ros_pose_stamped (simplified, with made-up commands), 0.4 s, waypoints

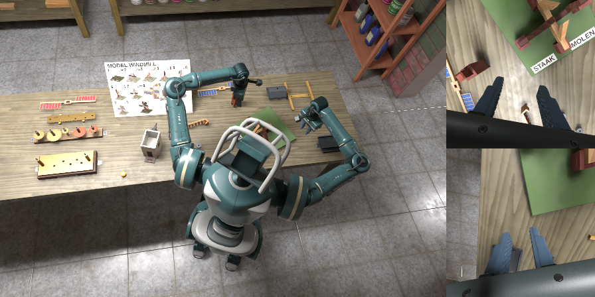R 485 -236 168, -1 0 -100, 65 76 -1, 28. L 507 111 229, 6 -11 -99, -100 -5 -5, 50. Base. Camera -432 19 1472, 46 7 -88, 28 -96 7
right_pose: {position: {x: 0.4849, y: -0.2356, z: 0.1678}, orientation: {x: -0.345, y: -0.939, z: 0.002, w: 0.002}}
right_gripper: {position: 0.0277}
left_pose: {position: {x: 0.5065, y: 0.1110, z: 0.2286}, orientation: {x: 0.721, y: -0.690, z: 0.061, w: 0.021}}
left_gripper: {position: 0.0501}
base: {forward: 0.0000, left: 0.0000, turn_left: 0.000}

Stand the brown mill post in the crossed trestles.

right_pose: {position: {x: 0.4850, y: -0.2357, z: 0.1676}, orientation: {x: -0.345, y: -0.939, z: 0.002, w: 0.002}}
left_pose: {position: {x: 0.5752, y: 0.1358, z: 0.2008}, orientation: {x: 0.860, y: -0.505, z: 0.073, w: 0.025}}
base: {forward: -0.0001, left: 0.0000, turn_left: 0.000}
